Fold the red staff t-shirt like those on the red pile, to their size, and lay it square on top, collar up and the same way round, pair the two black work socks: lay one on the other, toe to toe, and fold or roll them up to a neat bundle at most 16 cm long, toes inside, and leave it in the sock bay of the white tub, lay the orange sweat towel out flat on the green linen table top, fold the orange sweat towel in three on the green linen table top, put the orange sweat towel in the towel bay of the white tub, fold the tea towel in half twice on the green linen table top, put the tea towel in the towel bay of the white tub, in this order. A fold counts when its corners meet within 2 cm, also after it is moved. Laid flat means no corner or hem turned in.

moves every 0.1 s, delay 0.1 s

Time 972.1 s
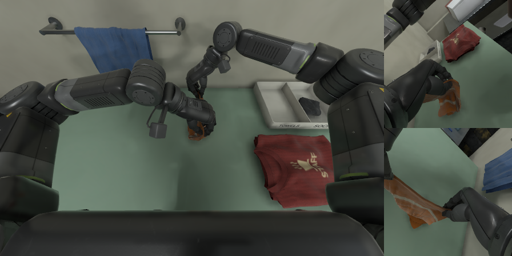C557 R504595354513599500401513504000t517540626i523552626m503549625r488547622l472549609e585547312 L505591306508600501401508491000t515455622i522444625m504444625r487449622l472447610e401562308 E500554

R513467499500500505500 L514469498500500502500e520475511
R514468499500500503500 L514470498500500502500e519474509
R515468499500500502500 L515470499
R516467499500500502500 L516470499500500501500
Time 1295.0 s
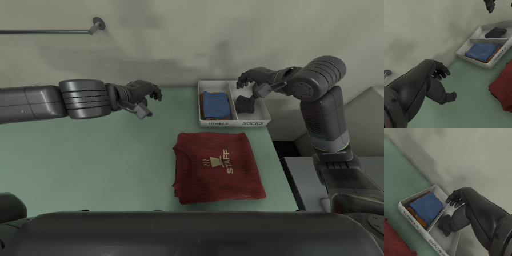C557 R546586346492596526467473590051t515514624i521580625m504580625r487581622l472582609e605600279 L461589333509597524465526410051t515486624i521420625m504420625r487420622l473417609e371546279 E500554

hold
hold
R500499500
hold
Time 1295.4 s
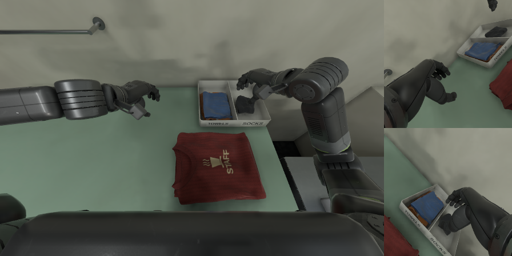C557 R545587345492596525467474591051t515514624i521580625m504580625r487581622l472582609e605600279 L460589332509597524465526410051t515486624i521420625m504420625r487420622l473417609e370546278 E500554

hold
R501499500 L501500500
hold
R502500500
R501500500
hold
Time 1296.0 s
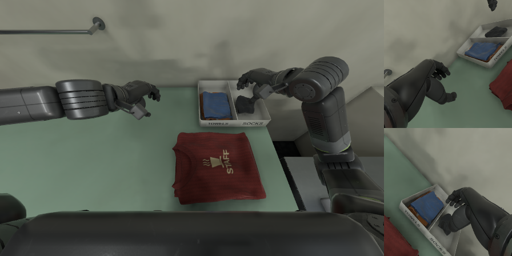C557 R546587345492596525467474591051t515514624i521580625m504580625r487581622l472582609e605600279 L460589333509597524465526410051t515486624i521420625m504420625r487420622l473417609e370546278 E500554

hold
hold
hold
hold
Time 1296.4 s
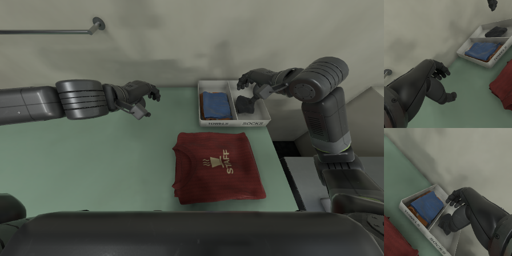C557 R546587345492596525467474591051t515514624i521580625m504580625r487581622l472582609e605600279 L460589333509597524465526410051t515486624i521420625m504420625r487420622l473417609e370546278 E500554

hold
hold
hold
hold
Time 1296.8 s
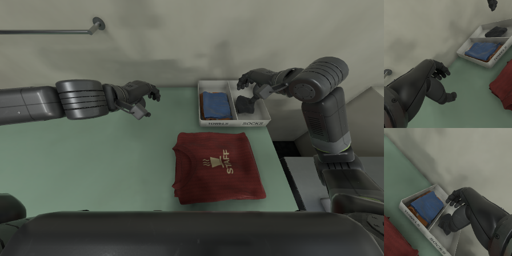C557 R546587345492596525467474591051t515514624i521580625m504580625r487581622l472582609e605600279 L460589333509597524465526410051t515486624i521420625m504420625r487420622l473417609e370546278 E500554

done
